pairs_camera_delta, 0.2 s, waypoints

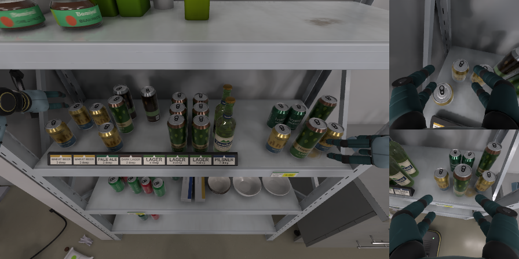R 402 46 446, -10 0 100, 99 -10 10, 75, tips 19 -46 131, 19 46 131, -19 46 131, -19 -45 131. L -505 -94 595, -21 -13 97, 97 -19 18, 69, tips 19 42 131, 19 -43 131, -19 -43 131, -19 43 131. Base. Head 0 45. Camera 556, 0 -71 -71

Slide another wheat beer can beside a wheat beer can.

R: position x=+0 y=+0 z=+0 index index_x=+0 index_y=-1 index_z=+0 middle middle_x=+0 middle_y=+0 middle_z=+0 ring ring_x=+0 ring_y=+0 ring_z=+0 | L: position x=-7 y=+38 z=-45 rotation rx=-4.0 ry=-1.4 rz=-3.6 grip=+1 thumb thumb_x=+0 thumb_y=+1 thumb_z=+1 index index_x=+0 index_y=+0 index_z=+0 middle middle_x=+0 middle_y=+0 middle_z=+0 ring ring_x=+0 ring_y=+0 ring_z=+0 | base forward=+0 left=+0 turn_left=+0.0 | head pan=+0.1 tilt=+0.0
